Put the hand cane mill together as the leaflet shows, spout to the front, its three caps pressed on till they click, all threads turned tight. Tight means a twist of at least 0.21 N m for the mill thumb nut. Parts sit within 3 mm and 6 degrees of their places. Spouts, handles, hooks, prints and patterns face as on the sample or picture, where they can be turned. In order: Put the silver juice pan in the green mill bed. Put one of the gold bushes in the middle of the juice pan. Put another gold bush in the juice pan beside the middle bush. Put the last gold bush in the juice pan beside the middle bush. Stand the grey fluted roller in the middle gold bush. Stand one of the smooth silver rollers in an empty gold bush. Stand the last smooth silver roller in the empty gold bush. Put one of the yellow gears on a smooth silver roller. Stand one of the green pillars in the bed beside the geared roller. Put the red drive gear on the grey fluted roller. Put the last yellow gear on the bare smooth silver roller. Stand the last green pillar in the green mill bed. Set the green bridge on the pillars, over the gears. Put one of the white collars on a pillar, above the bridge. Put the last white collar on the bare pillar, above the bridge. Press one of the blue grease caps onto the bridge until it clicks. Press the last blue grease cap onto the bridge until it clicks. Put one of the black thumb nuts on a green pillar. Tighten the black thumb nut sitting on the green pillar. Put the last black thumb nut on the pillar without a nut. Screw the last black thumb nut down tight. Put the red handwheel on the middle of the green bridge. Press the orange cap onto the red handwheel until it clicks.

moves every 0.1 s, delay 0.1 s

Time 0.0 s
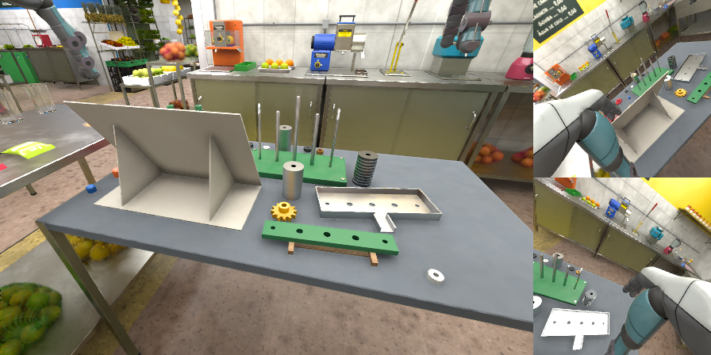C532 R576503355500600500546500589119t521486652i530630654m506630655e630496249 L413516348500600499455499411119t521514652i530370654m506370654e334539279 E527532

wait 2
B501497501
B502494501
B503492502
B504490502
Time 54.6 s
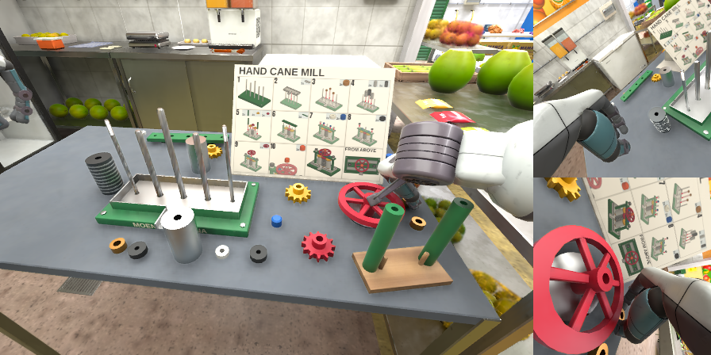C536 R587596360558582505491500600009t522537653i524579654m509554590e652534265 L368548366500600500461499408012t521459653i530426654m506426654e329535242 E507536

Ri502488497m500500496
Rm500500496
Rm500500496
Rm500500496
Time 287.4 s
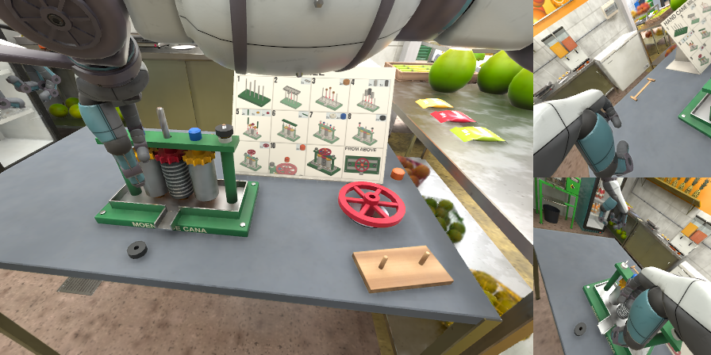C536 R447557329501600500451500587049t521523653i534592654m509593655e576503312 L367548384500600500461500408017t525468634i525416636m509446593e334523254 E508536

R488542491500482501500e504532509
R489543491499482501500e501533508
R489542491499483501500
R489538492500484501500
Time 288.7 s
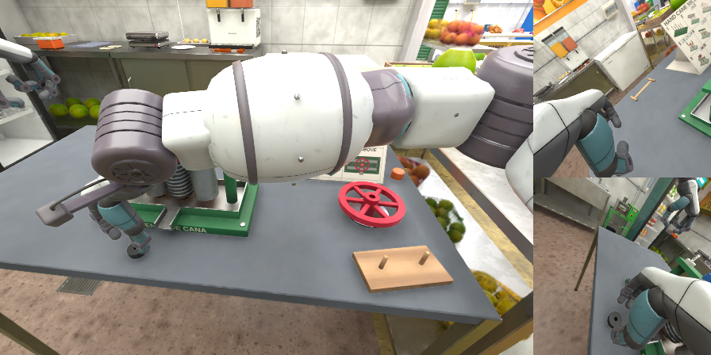C536 R438587322500600500418499557049t521523653i534592654m509593655e576525317 L367548384500600500461500408017t525468634i525416636m509446593e334523254 E508536

R500510501499501499500t501504500i500496500m500496500
R500514500t501510499m500496499
R499515500t500501500i500500501m500499500
R500514500t500499500i500501500m500499500
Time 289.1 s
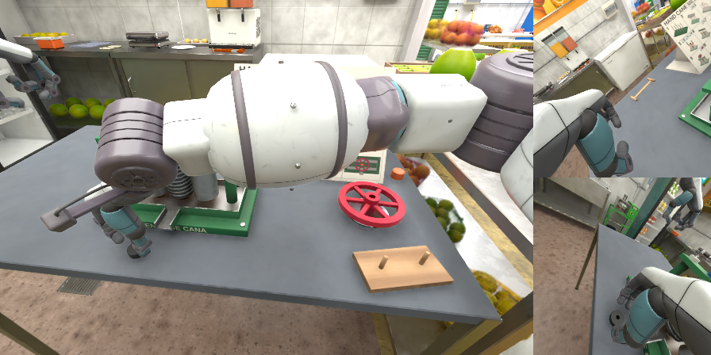C536 R438592322501600499418501557039t522530653i534589654m509589654e575529318 L367548384500600500461500408017t525468634i525416636m509446593e334523254 E507536

R500510501i500499500
R500505500t500499500
hold
hold
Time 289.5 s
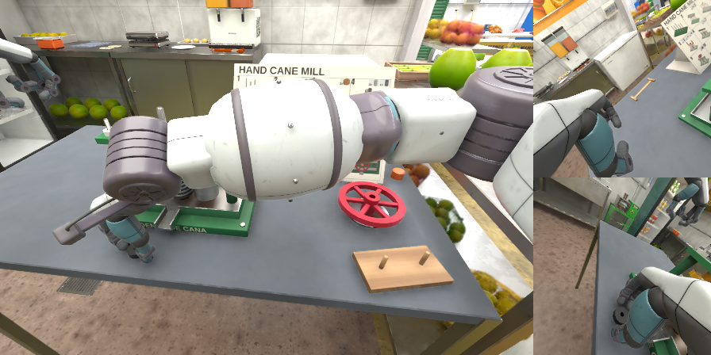C536 R438596322500600499418501557041t521527653i534589654m509589654e575531318 L367548384500600500461500408017t525468634i525416636m509446593e334523254 E508536

hold
Rt500503500i500497500m500497500
Rt500506500i500494500m500493500
Rt500509500i500491500m500490500
Rt500511500i500489500m500489500
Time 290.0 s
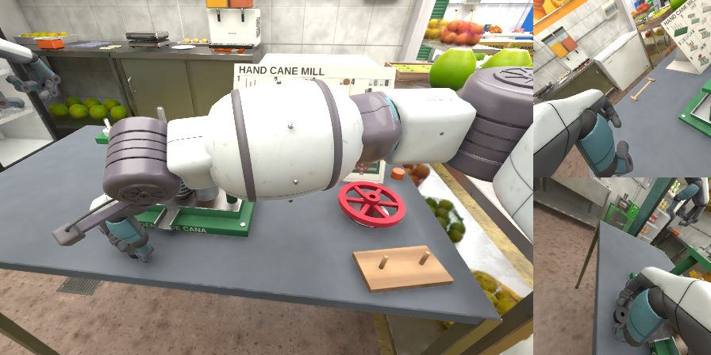C536 R438596322500600499418501557030t522533653i534583655m509582654e575531318 L367548384500600500461500408017t525468634i525416636m509446593e334523254 E507536

Rt500501500i500499500m500499500
Rt501509498i499497499m500498498
Rt502518494i499494497m500494496
Rt502522493i499490497m500491496
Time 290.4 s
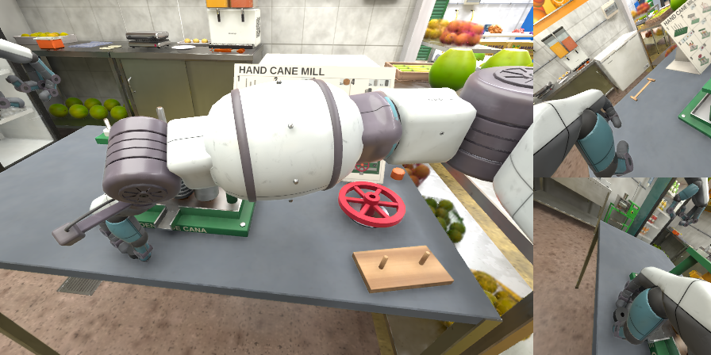C536 R438596322500600499418501557025t522535653i534581655m509580654e575531318 L367548384500600500461500408017t525468634i525416636m509446593e334523254 E507536

Rt502520494
Rt501520494i498487497m499489496
hold
hold
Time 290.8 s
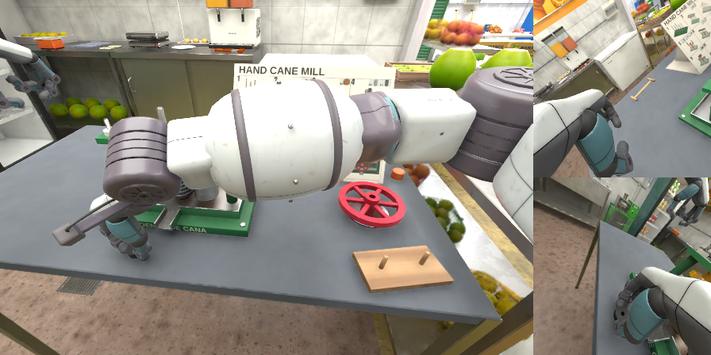C536 R438596322500600499418501557023t522536652i534580655m508580654e575531318 L367548384500600500461500408017t525468634i525416636m509446593e334523254 E507536

hold
R500491501e501492499
R500481502500499500500e501485498
R497468509500495500500e501482498
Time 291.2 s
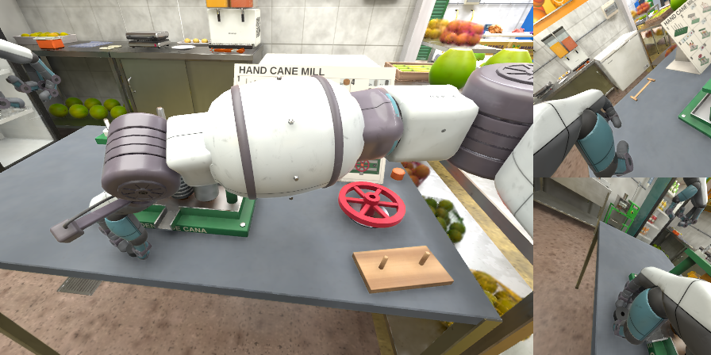C536 R438592323500600500418501557023t522536653i534580655m508580654e575528318 L367548384500600500461500408017t525468634i525416636m509446593e334523254 E507536

R493459516500490500500e499481498
R490454522500486500500e497482498
R489452526500483500500e494486499
R489453526500483501500
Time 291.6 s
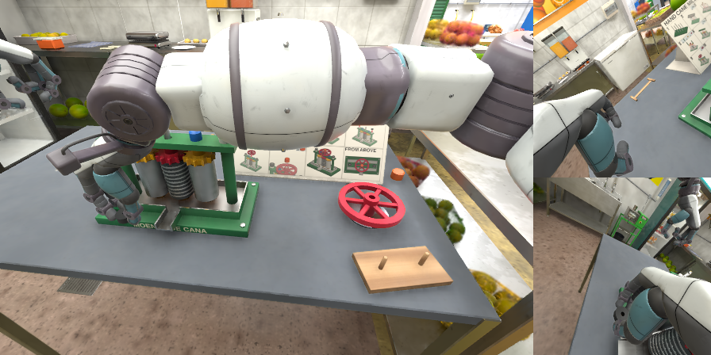C536 R434573332501600500408501540023t522536653i534580655m508580654e573521317 L367548384500600500461500408017t525468634i525416636m509446593e334523254 E507536

R489454527500483501500
R489453527500483500500
R489453527500483500500e473496503
R488454527500483500500e468492502
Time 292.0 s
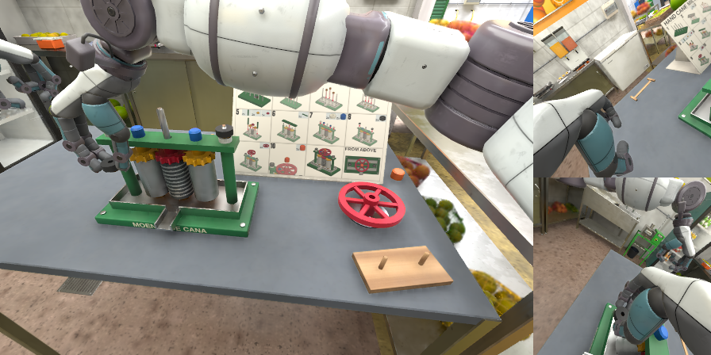C536 R429552343500600499401500515023t522536653i534580655m508580654e564519318 L367548384500600500461500408017t525468634i525416636m509446593e334523254 E508536

R487458530500483500500e462490501
R485469535500484500500e459482498 Le500501501
R484481537500485500500e458475494 Le500500500
R488495528501490500500e469479494
